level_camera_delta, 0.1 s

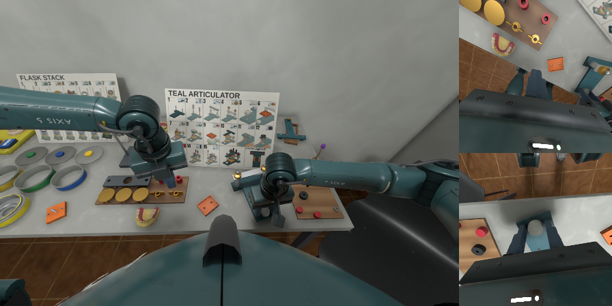R 112 505 228, 0 100 0, -98 0 -18, 38. L -156 381 249, 0 100 0, 95 0 31, 0. Base. Head -2 47. Camera 533, 0 73 69, 100 0 0

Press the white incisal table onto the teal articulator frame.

R500496500500500500505 L500500500500500500501 B500500500
